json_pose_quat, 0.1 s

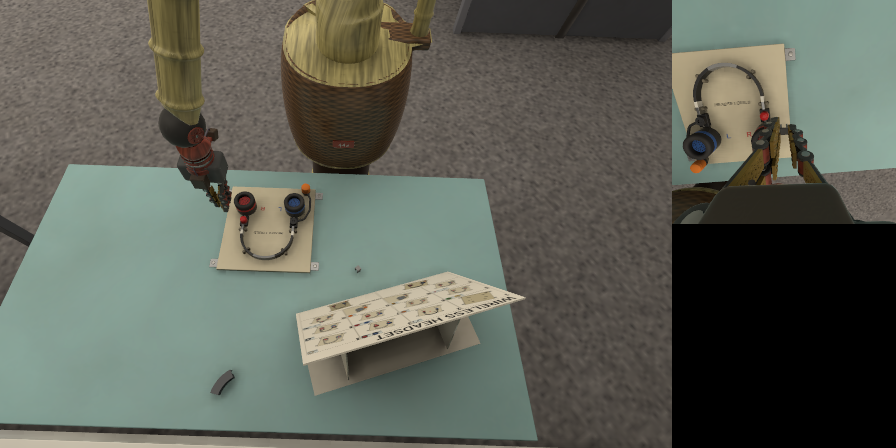R 395 -316 110, -1 -1 -100, -4 -100 1, 12. Base. Camera 859 -20 887, -47 1 -88, -3 100 2
{"arm": {"position": [0.395, -0.316, 0.110], "rotation": [0.006, 1.000, -0.020, -0.003], "gripper": 0.012}, "base": [0.000, 0.000, 0.000]}

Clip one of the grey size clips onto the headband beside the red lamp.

{"arm": {"position": [0.434, -0.284, 0.100], "rotation": [0.002, 1.000, -0.003, 0.001], "gripper": 0.000}}
